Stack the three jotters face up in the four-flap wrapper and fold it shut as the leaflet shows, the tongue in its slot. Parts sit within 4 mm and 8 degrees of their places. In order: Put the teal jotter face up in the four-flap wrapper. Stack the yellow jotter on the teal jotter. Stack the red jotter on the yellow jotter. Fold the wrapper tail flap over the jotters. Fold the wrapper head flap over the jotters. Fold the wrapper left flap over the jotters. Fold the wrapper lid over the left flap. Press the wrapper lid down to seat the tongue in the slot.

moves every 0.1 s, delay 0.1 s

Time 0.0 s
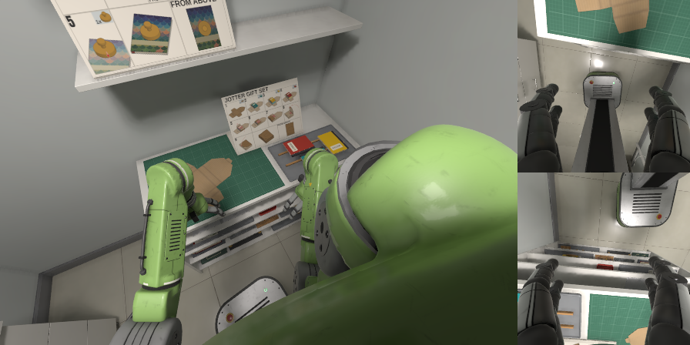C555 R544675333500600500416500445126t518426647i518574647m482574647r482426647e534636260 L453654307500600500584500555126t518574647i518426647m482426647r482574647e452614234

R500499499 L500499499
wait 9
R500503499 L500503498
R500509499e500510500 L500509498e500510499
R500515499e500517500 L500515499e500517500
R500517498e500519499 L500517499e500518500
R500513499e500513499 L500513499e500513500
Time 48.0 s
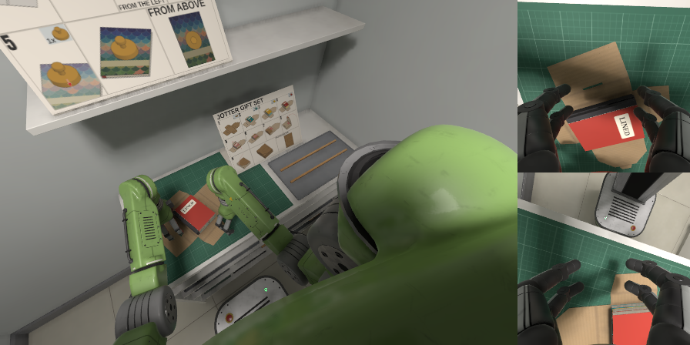C555 R478688320507599486440493421062t518461640i518538640m482539640r482462640e529639276 L416686318501600500445500584096t518556647i518444647m482444647r482556647e443633246

L504499502 B500529500
B500516500
hold
hold
hold
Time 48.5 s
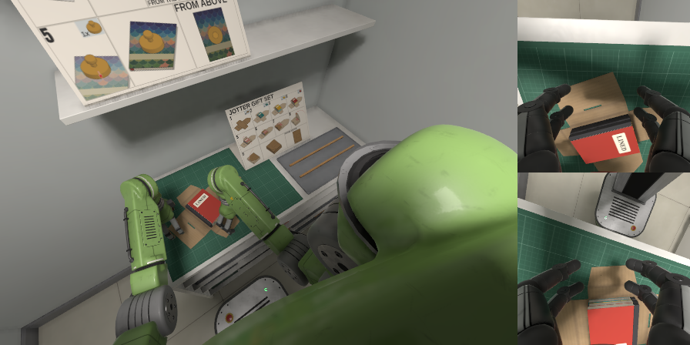C555 R479688321507599486440493421062t518461640i518538640m482539640r482462640e529639276 L417686319501600500446500584096t518556647i518444647m482444647r482556647e443632247

hold
hold
hold
hold
hold
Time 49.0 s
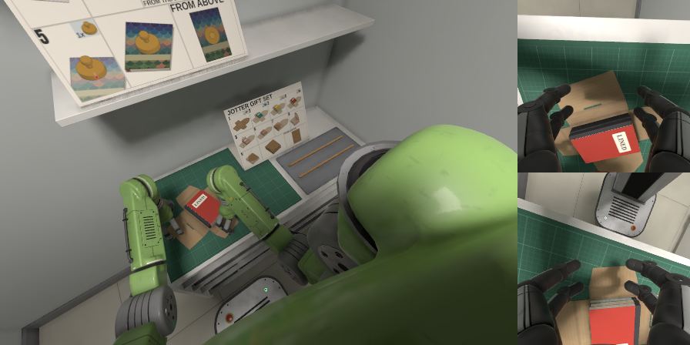C555 R478688320507599486440492421062t518461640i518538640m482539640r482462640e528639276 L416686318500600500445500584096t518556647i518444647m482444647r482556647e442633246

hold
hold
hold
R498511497
R496522495
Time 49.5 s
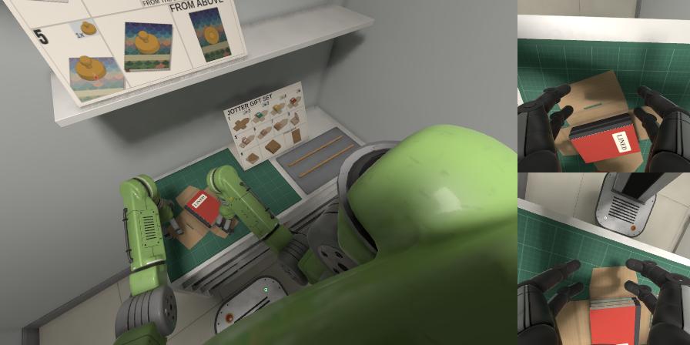C555 R478688320506599486440492421062t518461640i518538640m482539640r482462640e528639275 L416686318500600500446500584096t518556647i518444647m482444647r482556647e441633246

R497523495
R498519496
R498511496
R498503494
R497500493
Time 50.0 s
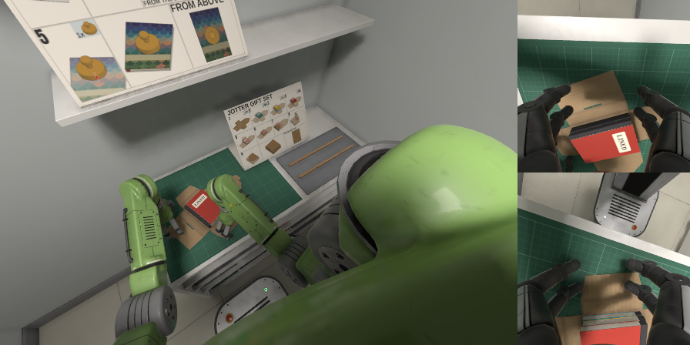C555 R476698318507599486439493421062t518461640i518538640m482539640r482461639e528643275 L416686318500600500446500584096t518556647i518444647m482444647r482556647e442633246

R496500492
R496500492499502500500r500501501
R496501492499503500500
R496501492499504500500
R495501491499505500500r500505501
